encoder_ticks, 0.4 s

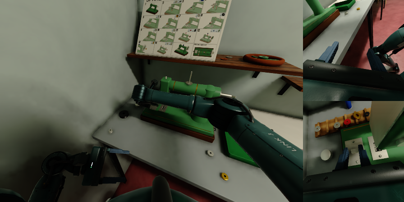R joints 81 -1 -88 73 -144 91 93, 601 32 887, 67 -22 -71, -32 -95 -2, 26. L joints -21 13 14 134 -92 91 -94, 272 121 833, 15 -93 -33, -88 2 -47, 76. Torso joints 309. Base. Head 4 36. Camera 117 6 1253, 80 6 -59, 7 -100 0
2973,2039,1051,2877,408,3081,3101,26,1805,2193,2210,3568,996,3080,975,76,309,0,0,2048,2095,2461

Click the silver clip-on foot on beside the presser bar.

3025,2080,1159,3014,495,3156,3119,26,1805,2193,2209,3568,996,3080,975,76,309,0,0,2048,2095,2461
